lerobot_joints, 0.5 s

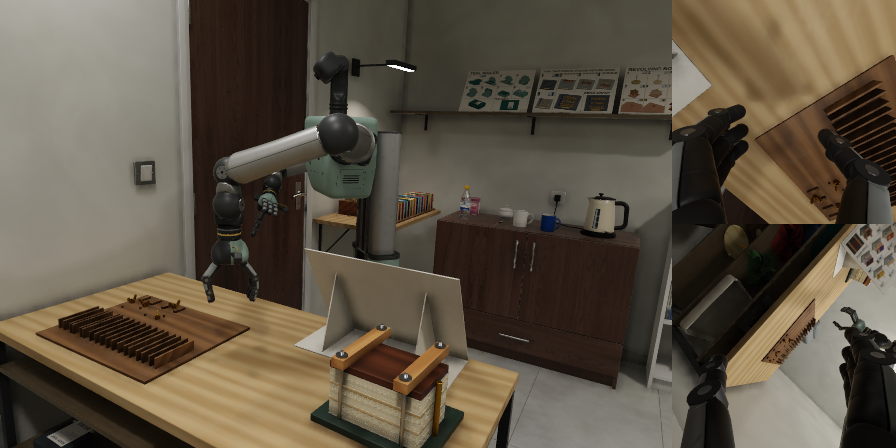R joints 113 128 -138 142 -48 13 3, 279 -221 201, 34 76 -56, -31 65 69, 126, tips 0 -76 145, 23 74 147, 0 74 147, -23 74 147. L joints 109 65 -128 101 -70 4 -54, 477 434 157, -1 2 -100, 100 3 -1, 79, tips 0 49 145, 23 -50 147, 0 -48 146, -23 -49 147. Torso joints 814. Base. Camera 611 1604 592, -33 -92 -21, -94 33 4
{"right_j1.pos": 113.2, "right_j2.pos": 127.9, "right_j3.pos": -137.9, "right_j4.pos": 142.1, "right_j5.pos": -48.1, "right_j6.pos": 13.3, "right_j7.pos": 2.9, "right_grip.pos": 100, "right_thumb_x.pos": 0.0, "right_thumb_y.pos": -75.7, "right_thumb_z.pos": 145.3, "right_index_x.pos": 23.0, "right_index_y.pos": 74.2, "right_index_z.pos": 146.8, "right_middle_x.pos": 0.0, "right_middle_y.pos": 73.9, "right_middle_z.pos": 146.7, "right_ring_x.pos": -23.0, "right_ring_y.pos": 73.9, "right_ring_z.pos": 147.0, "left_j1.pos": 109.4, "left_j2.pos": 64.7, "left_j3.pos": -127.9, "left_j4.pos": 101.0, "left_j5.pos": -69.5, "left_j6.pos": 3.6, "left_j7.pos": -54.2, "left_grip.pos": 63, "left_thumb_x.pos": 0.0, "left_thumb_y.pos": 48.7, "left_thumb_z.pos": 145.3, "left_index_x.pos": 23.0, "left_index_y.pos": -50.4, "left_index_z.pos": 146.6, "left_middle_x.pos": 0.0, "left_middle_y.pos": -48.5, "left_middle_z.pos": 146.5, "left_ring_x.pos": -23.0, "left_ring_y.pos": -49.4, "left_ring_z.pos": 146.6, "t1.pos": 814.4, "forward.pos": 0.0, "left.pos": 0.0, "turn_left.pos": 0.0}

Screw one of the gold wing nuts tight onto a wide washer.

{"right_j1.pos": 113.2, "right_j2.pos": 128.0, "right_j3.pos": -138.0, "right_j4.pos": 142.1, "right_j5.pos": -48.0, "right_j6.pos": 13.3, "right_j7.pos": 2.7, "right_grip.pos": 100, "right_thumb_x.pos": 0.0, "right_thumb_y.pos": -75.6, "right_thumb_z.pos": 145.3, "right_index_x.pos": 23.0, "right_index_y.pos": 73.7, "right_index_z.pos": 146.3, "right_middle_x.pos": 0.0, "right_middle_y.pos": 73.6, "right_middle_z.pos": 146.8, "right_ring_x.pos": -23.0, "right_ring_y.pos": 73.8, "right_ring_z.pos": 147.0, "left_j1.pos": 100.9, "left_j2.pos": 47.5, "left_j3.pos": -121.7, "left_j4.pos": 97.1, "left_j5.pos": -66.3, "left_j6.pos": 3.9, "left_j7.pos": -33.0, "left_grip.pos": 48, "left_thumb_x.pos": 0.0, "left_thumb_y.pos": 38.1, "left_thumb_z.pos": 144.4, "left_index_x.pos": 23.0, "left_index_y.pos": -40.3, "left_index_z.pos": 146.6, "left_middle_x.pos": 0.0, "left_middle_y.pos": -39.4, "left_middle_z.pos": 146.4, "left_ring_x.pos": -23.0, "left_ring_y.pos": -39.3, "left_ring_z.pos": 146.5, "t1.pos": 814.6, "forward.pos": 0.0, "left.pos": 0.0, "turn_left.pos": 0.0}
